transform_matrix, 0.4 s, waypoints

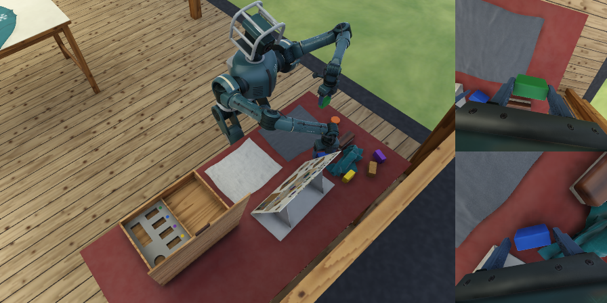R 565 13 37, 1 1 -100, 54 84 1, 86. L 376 201 174, 0 0 -100, 0 100 0, 63. Base. Camera 1018 -952 1485, -45 34 -82, 64 77 -3
right matrix: -0.840 0.542 0.007 0.565 0.542 0.840 0.009 0.013 -0.001 0.011 -1.000 0.037; gripper: 0.086
left matrix: -1.000 -0.004 0.005 0.376 -0.004 1.000 0.003 0.201 -0.005 0.003 -1.000 0.174; gripper: 0.063
base: 0.000 0.000 0.000

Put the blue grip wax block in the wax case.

right gripper: 0.078
left gripper: 0.060
